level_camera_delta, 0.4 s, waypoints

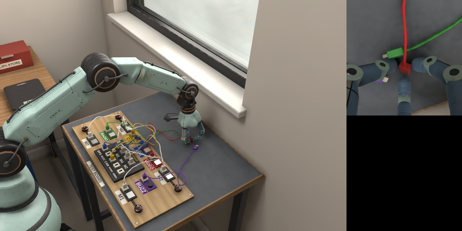R 78 914 1029, 12 99 -1, 54 -5 84, 24, tips 0 -20 146, 18 10 147, -17 10 146. Base. Camera 934, 0 61 79, 100 0 0

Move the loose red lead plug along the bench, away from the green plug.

R496500500500500500500t500500500i500500500m500500500
